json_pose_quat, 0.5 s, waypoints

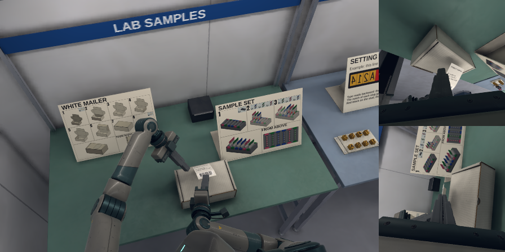R 520 -143 182, 85 -34 -40, -42 1 -91, 0. L 600 -79 157, -41 -49 -77, 76 -64 0, 0. Base. Camera 13 33 1292, 57 -13 -81, -24 -97 -2
{"right": {"position": [0.520, -0.143, 0.182], "rotation": [0.272, -0.520, 0.655, -0.476], "gripper": 0.000}, "left": {"position": [0.600, -0.079, 0.157], "rotation": [0.143, 0.853, 0.397, -0.308], "gripper": 0.000}, "base": [0.000, 0.000, 0.000]}

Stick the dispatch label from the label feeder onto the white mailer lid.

{"right": {"position": [0.519, -0.141, 0.182], "rotation": [0.273, -0.520, 0.654, -0.476]}, "left": {"position": [0.600, -0.077, 0.157]}}
